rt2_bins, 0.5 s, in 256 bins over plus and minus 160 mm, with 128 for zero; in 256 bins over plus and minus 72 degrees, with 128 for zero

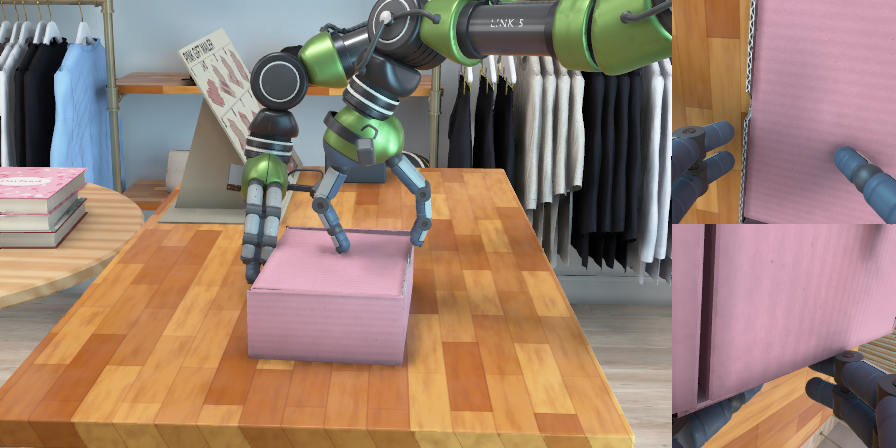R 520 -31 50, 2 74 -67, -21 66 72, 28, tips 0 -23 145, 12 23 147, -12 22 147. L 372 4 97, -17 0 -99, 98 -4 -17, 69, tips 0 44 145, 12 -42 147, -12 -42 147. Base. Camera 370 1125 422, 4 -96 -27, -100 -5 0

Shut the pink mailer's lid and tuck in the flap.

0 139 125 147 128 128 128 225 128 135 126 128 122 126 128 123 126 128 129 148 128 128 128 138 128 125 128 128 132 128 128 132 128 128 128 128
